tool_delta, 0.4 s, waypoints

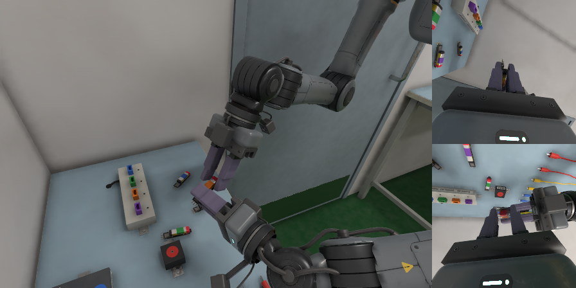R 4 357 347, -35 87 -35, 70 0 -71, 28. L -22 374 322, -70 0 71, -18 -97 -18, 14. Base. Camera 547, 1 61 79, 100 -2 0

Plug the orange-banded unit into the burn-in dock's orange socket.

R477500499500500500500 L500501500500500414495 B500500500
